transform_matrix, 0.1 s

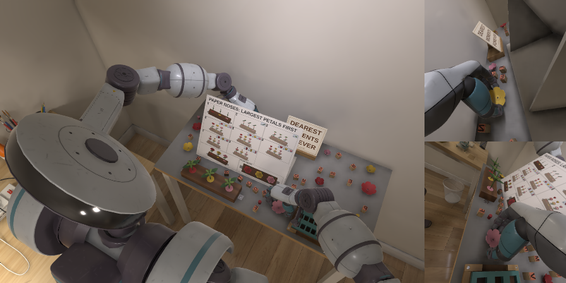R 500 -256 26, -1 -1 -100, 34 94 -1, 55, tips 21 20 153, 34 95 155, 9 96 154. L 830 58 28, -2 -3 -100, -27 96 -3, 46, tips 22 -25 154, 34 -91 155, 9 -92 155. Base. Camera -5 -331 1200, 46 33 -82, 49 -87 -8
right matrix: -0.939 0.344 -0.006 0.500 0.344 0.939 -0.013 -0.256 0.001 -0.014 -1.000 0.026; gripper: 0.055; thumb: 0.021 0.020 0.153; index: 0.034 0.095 0.155; middle: 0.009 0.096 0.154
left matrix: -0.963 -0.267 -0.024 0.830 -0.266 0.963 -0.035 0.058 0.033 -0.027 -0.999 0.028; gripper: 0.046; thumb: 0.022 -0.025 0.154; index: 0.034 -0.091 0.155; middle: 0.009 -0.092 0.155
base: 0.000 0.000 0.000

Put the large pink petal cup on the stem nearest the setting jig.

right gripper: 0.054; thumb: 0.021 0.021 0.153
left matrix: -0.964 -0.267 -0.018 0.830 -0.266 0.963 -0.042 0.055 0.028 -0.036 -0.999 0.028; gripper: 0.058; thumb: 0.022 -0.018 0.154; index: 0.034 -0.098 0.155; middle: 0.009 -0.097 0.155
